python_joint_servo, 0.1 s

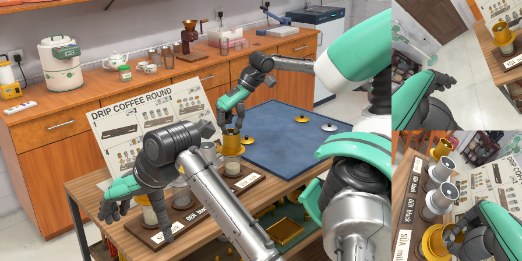R joints 96 51 -71 112 88 -69 8, 499 -76 163, 0 1 -100, 60 80 1, 4, tips 15 33 124, 15 61 125, 7 43 73, -9 40 65, -22 39 59. L joints 114 114 -69 124 98 -85 11, 349 447 243, 0 0 -100, -100 1 0, 96, tips 15 12 123, 21 -106 124, 4 -106 125, -13 -107 122, -28 -104 102. Torso joints 199. Base. Camera -84 818 685, 56 -70 -43, -80 -60 -7
right.servo_j([1.676, 0.889, -1.239, 1.949, 1.541, -1.196, 0.142])
right.gripper.move(0.004)
right.move_thumb(0.015, 0.033, 0.124)
right.move_index(0.015, 0.061, 0.125)
right.move_middle(0.007, 0.043, 0.073)
right.move_ring(-0.009, 0.040, 0.065)
right.move_little(-0.022, 0.039, 0.059)
left.servo_j([1.993, 1.987, -1.197, 2.164, 1.709, -1.477, 0.193])
left.gripper.move(0.096)
left.move_thumb(0.015, 0.012, 0.123)
left.move_index(0.021, -0.106, 0.124)
left.move_middle(0.004, -0.106, 0.125)
left.move_ring(-0.013, -0.107, 0.122)
left.move_little(-0.028, -0.104, 0.102)
torso.move(0.199)
base.move(0.000, 0.000, 0.000)

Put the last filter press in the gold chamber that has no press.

right.servo_j([1.715, 0.885, -1.249, 1.938, 1.568, -1.207, 0.142])
right.gripper.move(0.006)
right.move_thumb(0.014, 0.032, 0.124)
right.move_index(0.016, 0.063, 0.126)
right.move_middle(0.007, 0.043, 0.074)
right.move_ring(-0.010, 0.040, 0.066)
right.move_little(-0.021, 0.039, 0.060)
left.servo_j([1.992, 1.989, -1.199, 2.164, 1.709, -1.476, 0.193])
